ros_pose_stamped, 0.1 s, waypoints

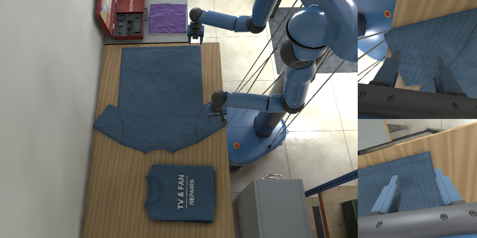R 385 -326 78, 0 0 -100, -100 7 0, 57. L 295 179 81, 0 0 -100, 99 14 0, 56. Base. Camera 450 787 1499, 3 -39 -92, -100 1 -3
right_pose: {position: {x: 0.3852, y: -0.3255, z: 0.0784}, orientation: {x: 0.682, y: -0.732, z: -0.002, w: 0.001}}
right_gripper: {position: 0.0570}
left_pose: {position: {x: 0.2954, y: 0.1787, z: 0.0805}, orientation: {x: -0.655, y: -0.756, z: -0.002, w: 0.000}}
left_gripper: {position: 0.0560}
base: {forward: 0.0000, left: 0.0000, turn_left: 0.000}

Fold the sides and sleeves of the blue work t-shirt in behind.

right_pose: {position: {x: 0.3853, y: -0.3291, z: 0.0574}, orientation: {x: 0.706, y: -0.708, z: 0.000, w: -0.001}}
right_gripper: {position: 0.0540}
left_pose: {position: {x: 0.2718, y: 0.1750, z: 0.0566}, orientation: {x: -0.705, y: -0.709, z: -0.002, w: 0.001}}
